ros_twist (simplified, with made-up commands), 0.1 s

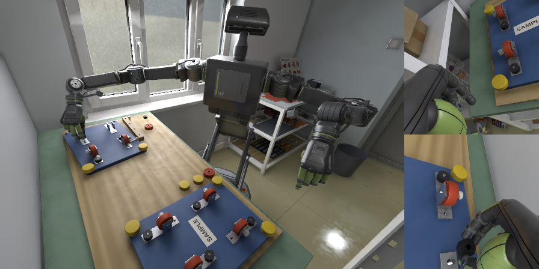R 504 -568 84, 0 0 -100, 84 54 0, 18, tips 15 28 124, 24 61 126, 6 61 125, -10 42 56, -22 42 51. L 477 332 177, 0 0 -100, -99 17 0, 14, tips 15 -26 124, 15 -67 125, 6 -43 74, -9 -40 66, -21 -39 59. Base. Camera 972 176 565, -81 -28 -52, -37 93 8

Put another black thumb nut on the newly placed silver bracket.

right_twist: {linear: {x: -0.006, y: -0.015, z: -0.008}, angular: {x: 0.00, y: 0.00, z: 0.00}}
right_gripper: {position: 0.003}
right_thumb: {thumb_x: 0.000, thumb_y: 0.000, thumb_z: 0.000}
right_index: {index_x: 0.000, index_y: 0.000, index_z: 0.000}
right_middle: {middle_x: 0.000, middle_y: 0.000, middle_z: 0.000}
right_ring: {ring_x: 0.000, ring_y: 0.000, ring_z: 0.000}
right_little: {little_x: 0.000, little_y: 0.000, little_z: 0.000}
left_twist: {linear: {x: 0.000, y: 0.000, z: 0.000}, angular: {x: 0.00, y: 0.00, z: 0.00}}
left_gripper: {position: 0.014}
left_thumb: {thumb_x: 0.000, thumb_y: 0.000, thumb_z: 0.000}
left_index: {index_x: 0.000, index_y: 0.000, index_z: 0.000}
left_middle: {middle_x: 0.000, middle_y: 0.000, middle_z: 0.000}
left_ring: {ring_x: 0.000, ring_y: 0.000, ring_z: 0.000}
left_little: {little_x: 0.000, little_y: 0.000, little_z: 0.000}
cmd_vel: {linear: {x: 0.000, y: 0.000}, angular: {z: 0.00}}
